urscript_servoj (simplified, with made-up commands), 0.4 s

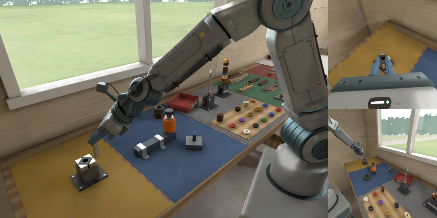R joints -38 20 -9 112 -133 -2 -44, 593 307 1007, 64 35 -68, 47 -88 -1, 15. Torso joints 471. Base. Camera 127 644 1381, 48 -74 -46, -84 -53 -2
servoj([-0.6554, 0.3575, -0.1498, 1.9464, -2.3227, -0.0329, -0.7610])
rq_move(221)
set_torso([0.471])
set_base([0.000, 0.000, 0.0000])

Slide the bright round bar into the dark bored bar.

servoj([-0.6919, 0.4534, -0.2028, 1.8277, -2.3150, -0.0691, -0.7485])
rq_move(255)
set_base([0.000, 0.000, 0.0002])
